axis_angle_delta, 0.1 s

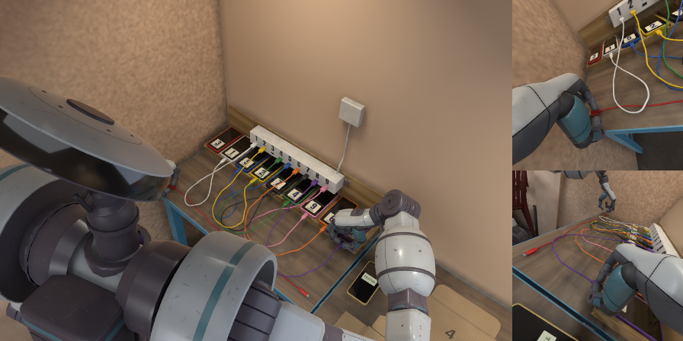R 582 -283 38, -12 5 -99, 16 99 3, 0, tips 31 45 133, 27 70 135, 9 56 79. L 564 348 31, 5 1 -100, -100 -4 -6, 5, tips 24 -40 133, 27 -77 135, 9 -54 93. Base. Camera -217 -361 1177, 62 29 -72, 41 -91 -1

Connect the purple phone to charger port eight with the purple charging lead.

right position: 0.3 -0.1 0.0; thumb: -0.3 2.1 -1.4; index: 0.5 -2.1 -1.4; middle: 0.0 0.0 0.0
left gripper: 0.5; thumb: 0.0 0.0 0.0; index: 0.0 0.0 0.0; middle: 0.0 0.0 0.0
base: 0.0 0.0 0.0
